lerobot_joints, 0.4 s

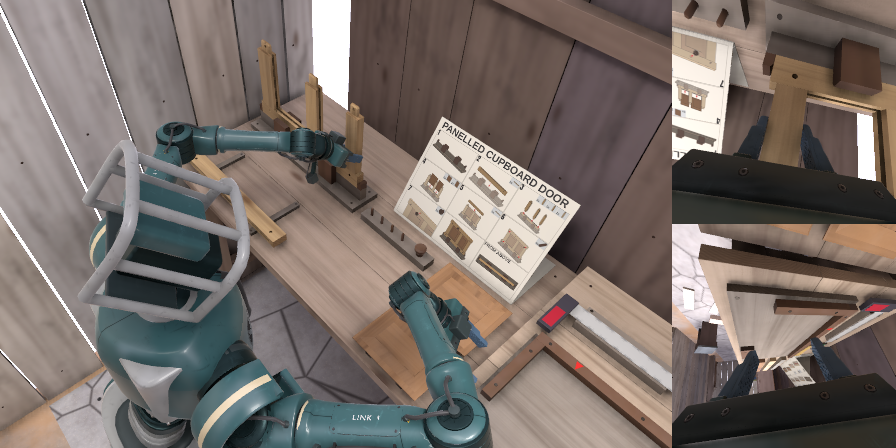R joints 117 48 -120 118 -116 102 -53, 472 -330 188, 35 -64 -68, 88 48 0, 73. L joints 86 53 -89 90 -134 52 -123, 667 307 167, 79 5 -61, -6 100 0, 44. Torso joints 345. Base. Camera -57 -563 1170, 40 52 -75, 80 -61 1
{"right_j1.pos": 117.1, "right_j2.pos": 47.6, "right_j3.pos": -120.4, "right_j4.pos": 117.6, "right_j5.pos": -115.8, "right_j6.pos": 101.7, "right_j7.pos": -53.4, "right_grip.pos": 66, "left_j1.pos": 86.3, "left_j2.pos": 52.6, "left_j3.pos": -89.3, "left_j4.pos": 90.2, "left_j5.pos": -133.5, "left_j6.pos": 51.9, "left_j7.pos": -123.5, "left_grip.pos": 40, "t1.pos": 344.8, "forward.pos": 0.0, "left.pos": 0.0, "turn_left.pos": 0.0}

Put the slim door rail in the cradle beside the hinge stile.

{"right_j1.pos": 117.0, "right_j2.pos": 47.4, "right_j3.pos": -120.4, "right_j4.pos": 117.2, "right_j5.pos": -115.7, "right_j6.pos": 101.6, "right_j7.pos": -53.5, "right_grip.pos": 66, "left_j1.pos": 85.1, "left_j2.pos": 52.4, "left_j3.pos": -89.6, "left_j4.pos": 89.7, "left_j5.pos": -134.7, "left_j6.pos": 50.9, "left_j7.pos": -122.7, "left_grip.pos": 30, "t1.pos": 344.5, "forward.pos": 0.0, "left.pos": 0.0, "turn_left.pos": 0.0}
